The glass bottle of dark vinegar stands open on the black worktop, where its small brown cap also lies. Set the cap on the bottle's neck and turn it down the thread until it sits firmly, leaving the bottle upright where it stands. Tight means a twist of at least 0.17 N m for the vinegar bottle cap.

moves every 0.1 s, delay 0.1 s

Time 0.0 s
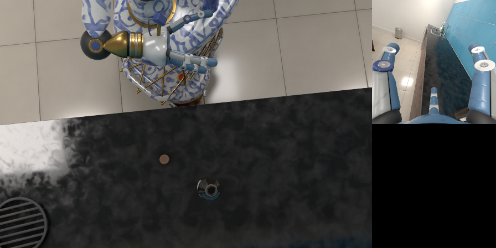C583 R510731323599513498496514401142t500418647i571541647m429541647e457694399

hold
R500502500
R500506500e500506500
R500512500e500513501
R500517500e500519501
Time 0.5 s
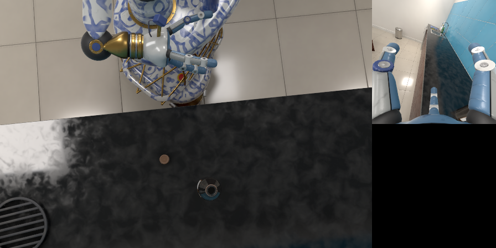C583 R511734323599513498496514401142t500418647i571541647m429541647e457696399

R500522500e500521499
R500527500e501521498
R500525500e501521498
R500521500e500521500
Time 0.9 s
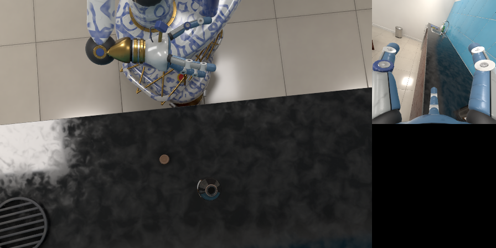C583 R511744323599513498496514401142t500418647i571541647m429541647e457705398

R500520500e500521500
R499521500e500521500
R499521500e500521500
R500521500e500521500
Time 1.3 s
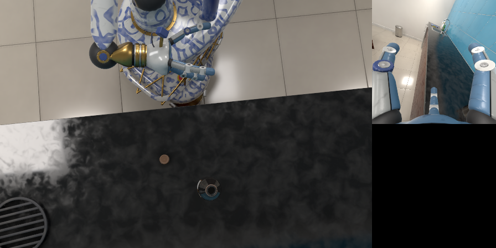C583 R510753323599513498496514401142t500418647i571541647m429541647e457714398

R500519500e500521501
R500520500e500521500
R500521500e500521500
R500521500e500521500
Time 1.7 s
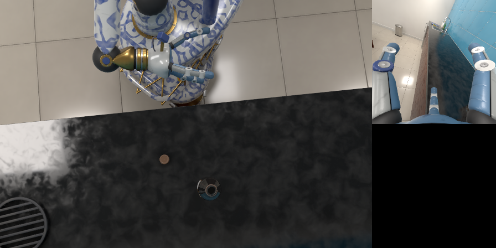C583 R510763323599513498496514401142t500418647i571541647m429541647e457723398

R500521500e500521501
R500520500e500521501
R500519500e499521501
R500515500e498521503
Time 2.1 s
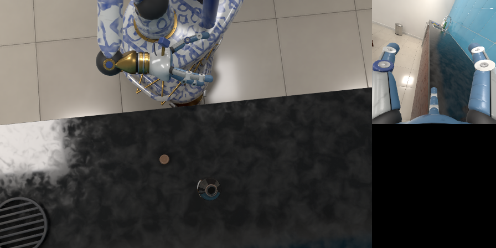C583 R511771323599513498496514401142t500418647i571541647m429541647e457732398

R500509500e499516503
hold
hold
R500501500
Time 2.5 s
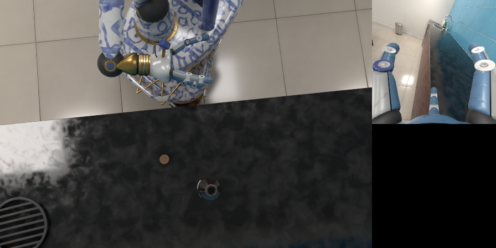C583 R510773323599513498496514401142t500418647i571541647m429541647e457736399

hold
hold
R498505498499502501500t500504500i497498500m503498500
R495509495497505503500t500509500i492495500m508495500
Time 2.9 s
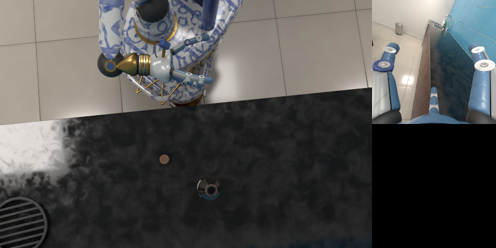C583 R510774322599514497495513401142t500419647i570540647m430540647e457736399

R493512492496508505500t500512500i490494500m510494500
R492514489496510507500t500510500i491495500m509495500
R492514487496513508500t500507500i491495500m509495500
R492513486496515509500t500506500i491495500m509495500
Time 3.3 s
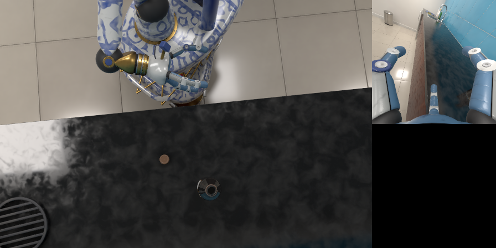C583 R507780317596522482480506402119t500432647i558534647m442534647e456737404

R492512486497515510500t500505500i491495500m509495500
R493511485498515510500t500506500i491495500m509495500
R493510485498515510500t500507500i491495500m509495500
R493509485499516510500t500508500i491495500m509495500
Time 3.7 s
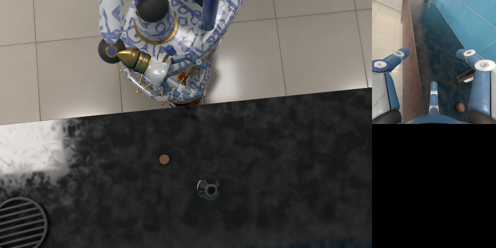C583 R504785310586534461459498409097t500440647i547527647m452527647e456739411

R493509485500516510500t500508500i496498500m504498500
R493509484500515510500t500508500i497498500m503498500
R493510481500515511500t500499500
R492511478501515511500t500505500i487492498m513492498
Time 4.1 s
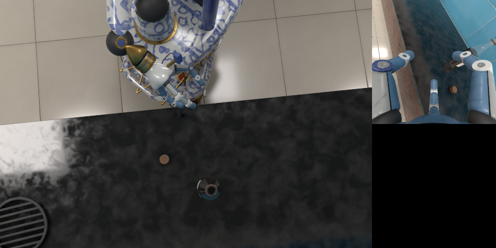C583 R500790303569545444441490420084t500448647i543525647m457525647e459740416

R489512472501513512500t500501500i499499500m501499500
R486514466500510512500t500504500m499501500
R484517460498504512500t500502499
R482518457496498511500i503502500
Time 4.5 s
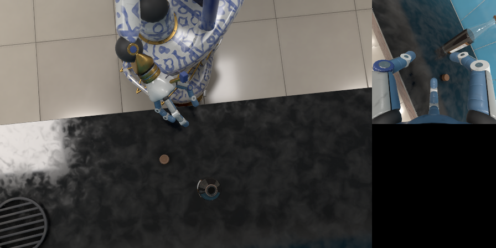C583 R494796289553555435434479428079t500451647i540523647m460523647e464737406

R481518455494493510500
R480517455494491509500t500501500
R482516461495493509500
R484514469496496508500
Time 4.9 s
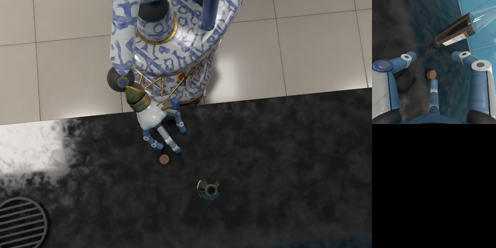C583 R486803270552559438446466423080t500452646i542524647m459524647e468734383

R487511479498499506500
R490509487499501505500
R495505494
hold
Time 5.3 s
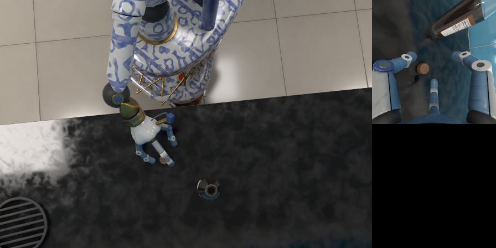C583 R481807264548561437449460423080t500452646i542524647m459524647e469735375

hold
hold
R500504497t500505500i495497500m505497500
R500508493t500511500i490495500m509494500
R500512492t500505500i494497499m506496499
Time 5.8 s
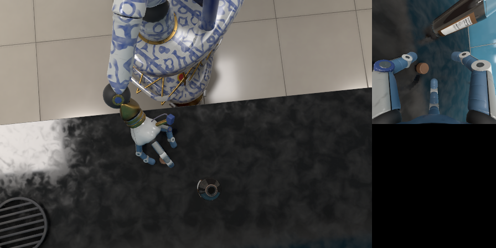C583 R481809263548561437449460424071t500457646i538522647m463522647e470735373

R499514494t500516496i480489494m520488494
R499514497t500503500i498498500m503499500
R500512499t500508499i490494498m510495498
R500510500500501500500t500496502i505503503m494504503
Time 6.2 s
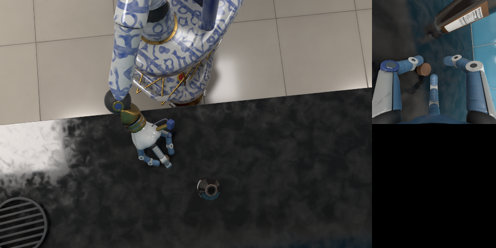C583 R481814261548561437449460424049t500466645i528516645m473516645e471736368

R499507500
hold
hold
hold
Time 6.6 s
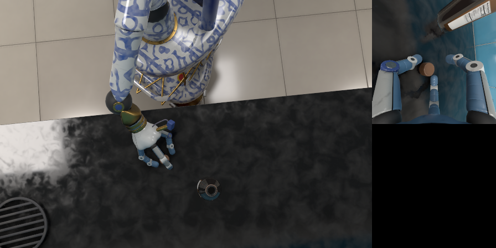C583 R481816261547561436449460424056t500463646i531518647m469518647e471736368

R501502501500499500500t500503500i497498500m503498500
R501504501t500508500i492495500m508495500
R500504501t500512500i489493500m511493500
R500503500t500511500i495497500m506496500
R500502500t500505500i495497499m505497499
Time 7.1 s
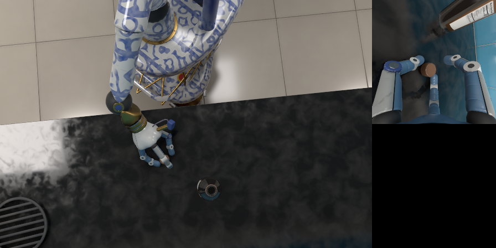C583 R481817261548561437449460424038t500473647i523513647m477513647e471737367

R500502500t500504498i493496497m508496497
Rt500515493i479488489m522487488
Rt500524487i470483480m531480479
Ri476486483m527479481
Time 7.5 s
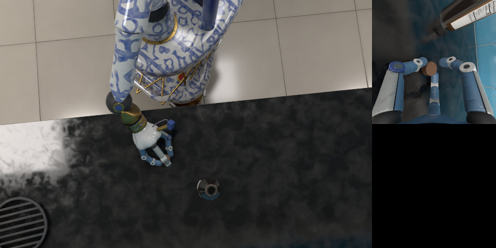C583 R481818261548561437449461423022t500476646i510506641m485515645e471737366

Rt500523489i488493493m520477485
Rt500520491i491495495m516478487
Rt500514495i497499500m509481493
Rt500512495i499499500m508481493
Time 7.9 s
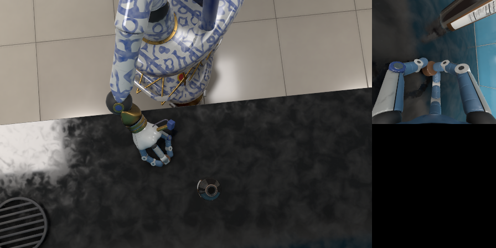C583 R481818261548561437449461424018t500477645i505503640m485515645e471737366

Rm508480493
R500499500t500510496i503502502m506482494
R501493499500498500500t500509497i506504503m504485495
R502486498500495500500t500508497i505503502m503488496
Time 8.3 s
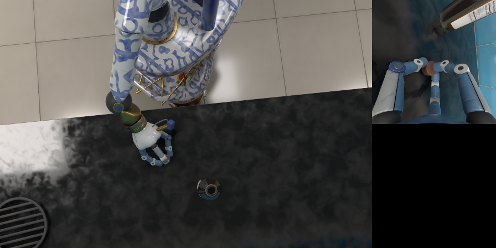C583 R481818261548561437449461423020t500475646i506504641m482513646e471737367

R502478497499492500500t500508497i504502502m504490497
R503470495499489499500i501500501m506490496
R505462493499486499500t500511496i498498499m510488494
R506456491498484498500i496498498
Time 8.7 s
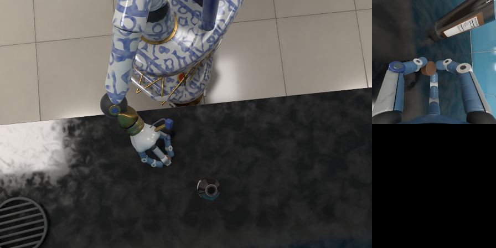C583 R483805259558560445462460417024t500475646i510506643m480512647e470737365

R507452490498484498500i497498498
R507452489499485498500t500510496i499500499e503507479
R509453488499487498500t500509496i501501500m508489495
R511454488499488499500t500509497i502501502
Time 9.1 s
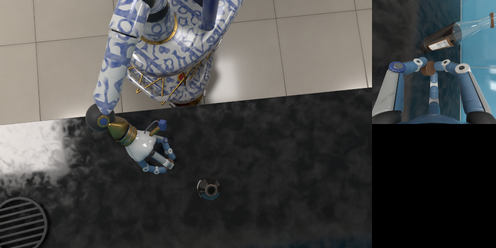C583 R486787256568559456478459411022t500475646i507504641m480512647e471740357

R511454488500491500500i502501501
R513454486500493500500t500511496i499499500m510488494
R516454485500494500500t500510496i499499499m509488495
R518457485500495501500m508489495
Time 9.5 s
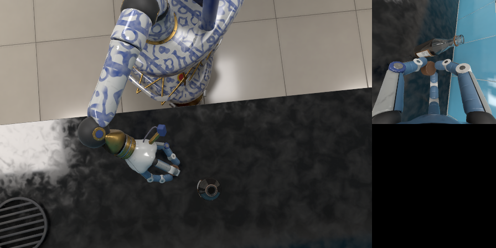C583 R491768250572560465489460409023t500475646i509505642m480512647e470745346

R521466486500496500500t500509497i501501501m507490496
R521475487500497499500t500508497i502502501
R518485490500498499500
R515493492499498499500i502501501m506491496
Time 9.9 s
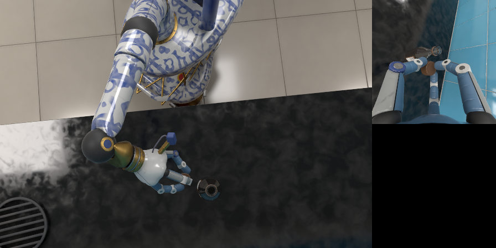C583 R499754245572562470495461408023t500475646i509506642m480512647e469753334

R509497496
Ri500499500m508490496
R501499500t500510496i499499499m509489495
Ri498499499
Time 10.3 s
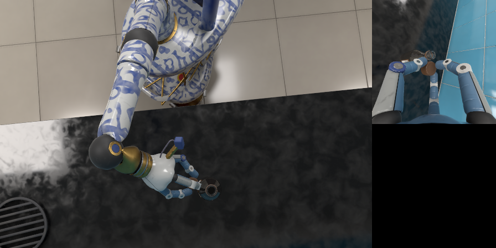C583 R502753243573561470496460408024t500475646i510506643m479512647e469755332

Rt500509496
hold
R504500498500500499500t500510496m510488494
R512501495i499499499
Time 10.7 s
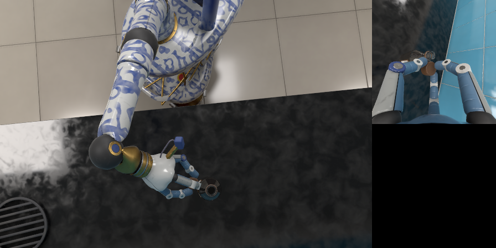C583 R503753243574561470496460408023t500476646i509505642m479512647e469755331

R520503491501500498500t500511496i498499499m511487494
R525505489501500497500
R522508490501500497500
R516508494
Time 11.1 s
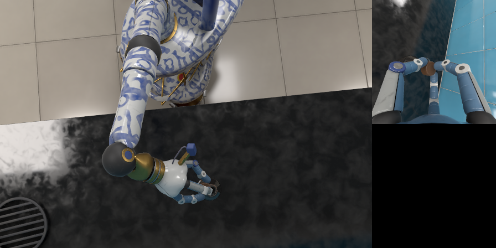C583 R512756239576559471495462408021t500476646i507504641m480512647e472759328

R508507497500501499500t500510496m510488494
R503503499i501501501m509488495
Rt500509497i502501501m509489495
R500499500500500500500m508489495
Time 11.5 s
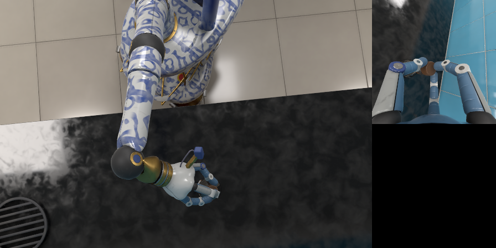C583 R514758238576558471494462408022t500476646i508505641m479512647e474757329

Ri502501501
Rt500508497m507490496
R499501500i502501501
R499503500
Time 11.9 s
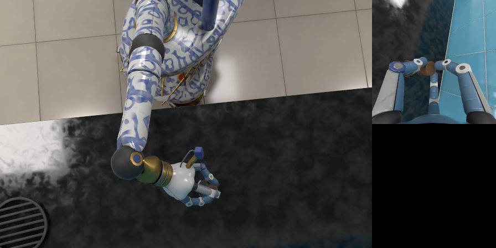C583 R514758238576558471494462408024t500476646i510506642m479512647e474758329

R499504500
R500504500
R500504500
R500504500t500509496i499499499m508489495
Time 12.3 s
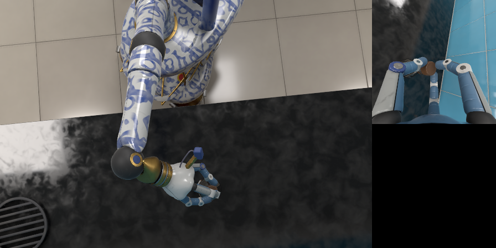C583 R514760238576558471494462408024t500476646i510506643m479512647e474756330

R500504500
R500505500
R500504500t500511496i497499499m510488494
R500504501t500513495i496498498m513486493e505499501
